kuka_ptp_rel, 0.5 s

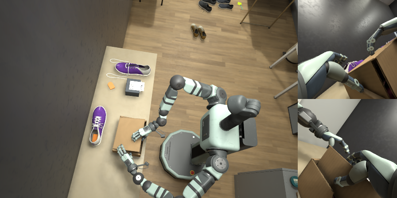R joints 114 3 35 108 -18 50 -38, 528 101 1032, 38 50 -78, 75 32 58, 56, tips 14 4 105, 17 71 105, 3 72 105, -10 78 102. L joints 91 55 52 86 -29 -18 -65, 598 178 1033, 27 -71 -65, -70 32 -64, 81, tips 13 10 103, 18 -87 105, 3 -88 105, -11 -88 102. Torso joints 804. Base. Camera 539 381 2364, -3 -40 -91, -99 -13 9

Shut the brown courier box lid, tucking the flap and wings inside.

R: PTP_REL {A1 1.32, A2 1.51, A3 5.20, A4 1.52, A5 12.25, A6 -4.12, A7 7.32}
R: GRIP(55.0)
R: SET_thumb({thumb_x -0.1, thumb_y -3.5, thumb_z -0.2})
R: SET_index({index_x 0.1, index_y 2.4, index_z -0.1})
L: PTP_REL {A1 0.12, A2 0.17, A3 -0.10, A4 0.37, A5 0.03, A6 0.16, A7 -0.19}
